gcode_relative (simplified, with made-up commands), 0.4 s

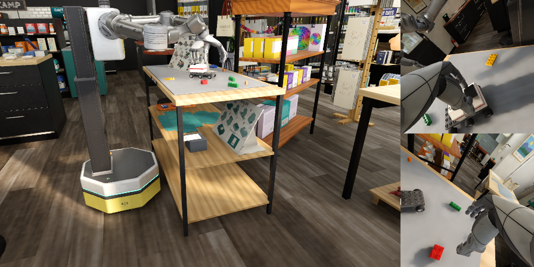R 608 -342 990, 0 0 -100, 100 -1 0, 81, tips 11 2 134, 25 100 136, 6 100 135, -11 100 131. L 572 -82 947, 0 -1 -100, 64 77 -1, 14, tips 16 -30 122, 18 -71 122, 7 -49 68, -11 -46 60. Base. Camera 63 -1766 1167, 28 88 -38, 95 -31 -2

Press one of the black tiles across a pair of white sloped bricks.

T1 G91 G1 X0.4 Y-0.1 Z-0.3 A0.0 B0.0 C0.0 S81.4
T2 G91 G1 X-0.1 Y-0.4 Z8.7 A0.0 B0.0 C0.0 S15.6
T2 M100 (thumb) -2.0 26.9 8.3
T2 M100 (index) -3.8 -22.0 9.4
